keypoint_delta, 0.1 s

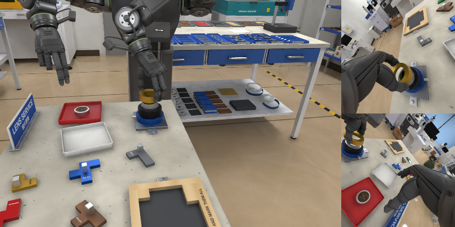R -278 237 642, 1 100 0, 48 0 -88, 81, tips 12 -10 103, 20 88 105, 5 90 106, -8 34 56, -18 33 50. L -47 294 657, 0 100 0, -72 0 70, 52, tips 13 -7 105, 20 -71 106, 6 -71 106, -9 -36 47, -18 -35 43. Base. Camera 381, 2 47 88, 100 -3 0

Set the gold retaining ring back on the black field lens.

R500500500t500500500i500501500m500500500r500500500l500500499 L500505500510499490488499511t501475497i499513499m500512498r500500500l501501500 B500500500
